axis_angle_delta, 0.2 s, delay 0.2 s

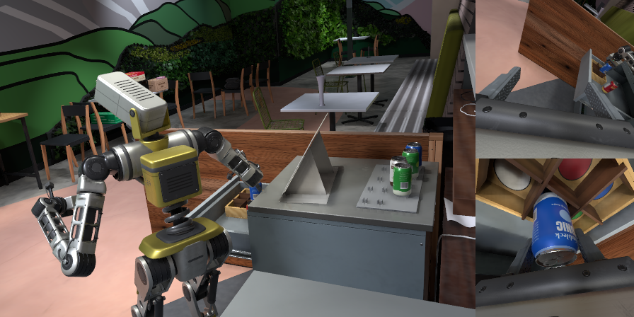R 333 -623 126, -9 -45 -89, 98 -19 0, 65. L 337 230 321, 60 -73 -33, -69 -68 25, 110. Base. Camera -1348 548 950, 80 -51 -31, -56 -82 -10

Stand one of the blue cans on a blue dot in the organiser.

right position: 0.0 0.0 -2.9; rotation: -0.71 -0.23 0.67 0.1; gripper: 7.9
left position: 0.0 0.0 0.0
base: 0.0 0.0 0.0
